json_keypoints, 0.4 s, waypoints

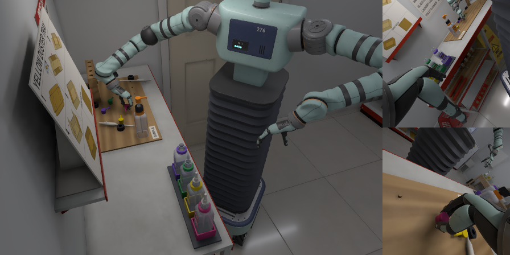R 261 -525 41, 0 0 -100, -1 100 0, 16, tips 14 24 105, 19 53 106, 4 52 105. L 336 209 183, 0 0 -100, -50 87 0, 81, tips 13 10 103, 18 -89 104, 3 -90 105. Base. Camera 1122 280 879, -68 -35 -65, -47 89 1
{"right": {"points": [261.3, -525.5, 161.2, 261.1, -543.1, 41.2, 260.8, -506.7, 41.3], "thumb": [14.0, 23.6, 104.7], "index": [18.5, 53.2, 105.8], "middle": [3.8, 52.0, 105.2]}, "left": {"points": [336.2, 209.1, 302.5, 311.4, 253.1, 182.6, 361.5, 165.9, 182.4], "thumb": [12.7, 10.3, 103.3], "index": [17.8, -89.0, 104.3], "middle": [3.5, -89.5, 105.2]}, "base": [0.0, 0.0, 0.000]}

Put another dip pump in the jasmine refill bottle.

{"right": {"points": [261.4, -525.1, 145.9, 260.9, -535.3, 25.9, 260.7, -514.0, 25.9], "thumb": [14.0, 34.6, 101.7], "index": [17.6, 44.9, 102.9], "middle": [3.6, 49.4, 103.6]}, "left": {"points": [337.0, 209.0, 302.3, 312.1, 253.0, 182.4, 362.2, 165.8, 182.2]}, "base": [0.1, 0.1, 0.000]}
